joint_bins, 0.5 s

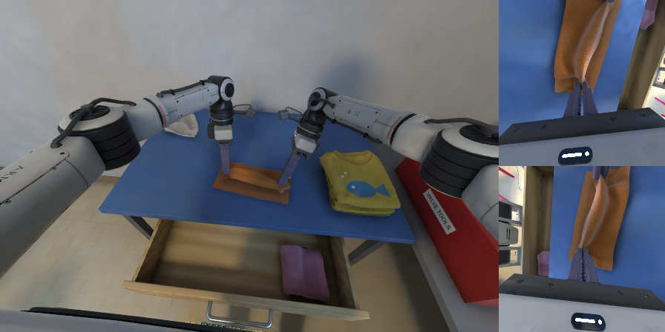R joints 81 10 -98 41 -63 86 -54, 525 -60 828, -34 29 -89, 92 -8 -38, 3. L joints 80 7 -89 36 93 -95 -47, 556 129 827, -27 -2 -96, -93 -24 26, 6. Torso joints 352. Base. Head 6 49. Camera 148 8 1318, 66 7 -75, 10 -99 0

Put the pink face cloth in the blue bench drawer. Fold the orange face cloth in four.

122 112 126 100 129 140 118 1 121 139 134 137 132 135 122 14 128 128 128 128 128 128
